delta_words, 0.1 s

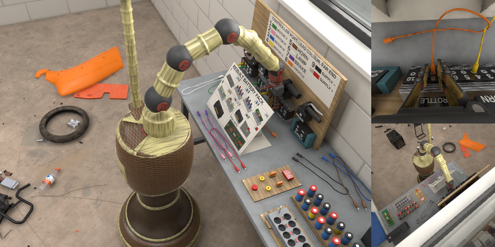R 507 1406 1493, 15 99 6, -37 0 93, 23. Base. Camera 1483, 1 72 69, 100 -1 0

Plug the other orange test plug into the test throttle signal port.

R left 7 up 27 near 3 cw 1 B500500500
